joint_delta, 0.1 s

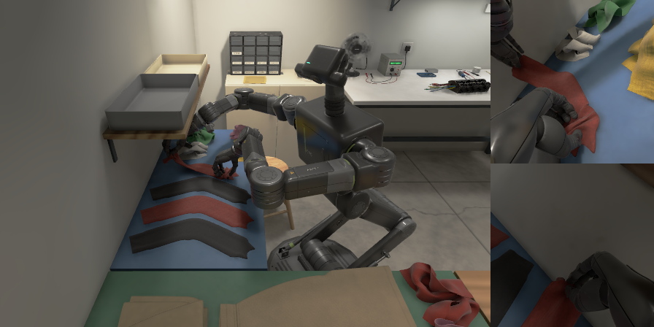R joints 75 73 -60 119 -140 57 -124, 573 -328 899, 39 0 -92, 92 -1 39, 0, tips 17 48 121, 20 60 126, 4 54 125, -12 51 122, -27 52 110. L joints 96 -8 -92 100 50 -73 68, 374 -224 815, 1 -1 -100, -69 72 -2, 21, tips 16 -33 122, 21 -68 125, 4 -70 124, -13 -69 122, -28 -71 109. Torso joints 170. Base. Camera 702 760 1538, -32 -77 -55, -92 39 0

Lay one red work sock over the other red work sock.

Rt501519490i500480492m501493497r500500500l500500500 L499499499496501501498491t500495499i499505499m500505500r500505500l500505500 B500500500
